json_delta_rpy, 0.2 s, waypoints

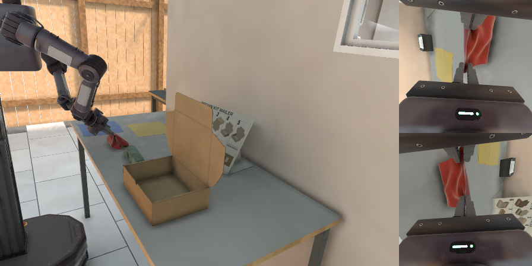R 434 -51 886, 73 16 -67, 68 2 74, 3. L 433 42 887, 74 -11 -66, -67 -2 -74, 8. Base. Camera 137 -1573 1461, 46 82 -34, 88 -47 6

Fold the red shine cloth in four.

{"right": {"position": {"x": -11.2, "y": 0.3, "z": -5.0}, "rotation": {"roll": -0.3, "pitch": 1.8, "yaw": -0.1}, "grip": 0.05}, "left": {"position": {"x": -11.2, "y": 0.3, "z": -5.0}, "rotation": {"roll": 0.1, "pitch": 1.9, "yaw": 0.4}, "grip": 0.05}, "base": {"forward": -0.3, "left": 0.0, "turn_left": 0.0}}
